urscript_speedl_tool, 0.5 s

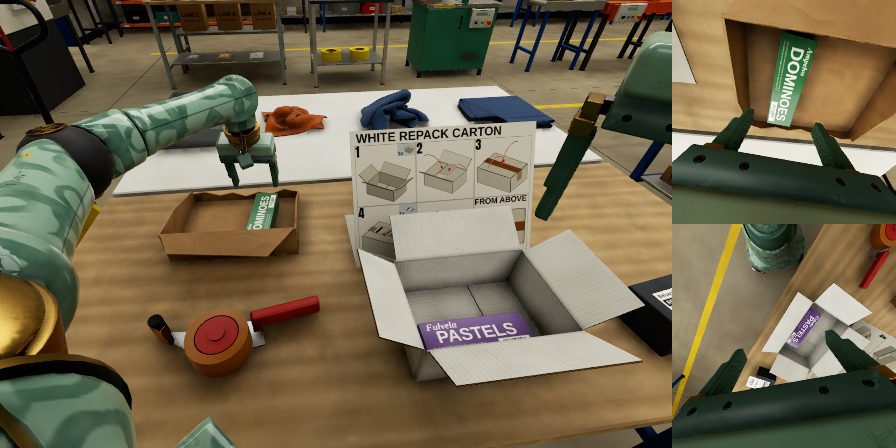R 222 163 177, 0 100 0, -79 0 61, 110. L -186 425 641, -1 98 20, -100 -1 1, 81. Base. Head 38 41. Camera 572, 0 66 75, 100 0 0

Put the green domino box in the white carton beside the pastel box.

speedl(in_tool([0.000, 0.000, 0.000, 0.00, 0.00, 0.00]), a=5) # right
rq_move(0) # right
speedl(in_tool([0.032, -0.002, 0.145, -0.01, 0.00, -0.02]), a=5) # left
rq_move(67) # left
set_base([0.000, 0.000, 0.000])
set_head([0.00, 0.00])
